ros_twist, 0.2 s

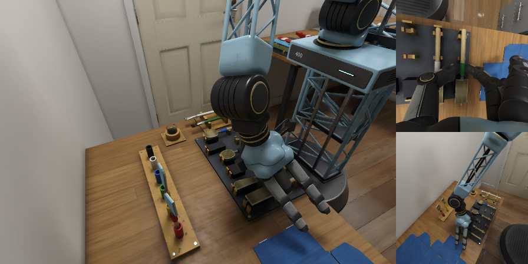R 572 326 53, -35 21 -91, -1 97 22, 6, tips 0 -15 175, 30 110 169, 0 14 177, -30 109 170. Camera 861 539 495, -28 -72 -64, -92 40 -4

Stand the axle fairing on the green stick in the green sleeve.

twist: {linear: {x: 0.111, y: -0.034, z: 0.108}, angular: {x: 0.09, y: -0.52, z: 0.04}}
gripper: {position: 0.000}
thumb: {thumb_x: 0.000, thumb_y: 0.000, thumb_z: 0.000}
index: {index_x: 0.000, index_y: -0.022, index_z: 0.011}
middle: {middle_x: 0.000, middle_y: 0.000, middle_z: 0.000}
ring: {ring_x: 0.000, ring_y: -0.006, ring_z: 0.002}
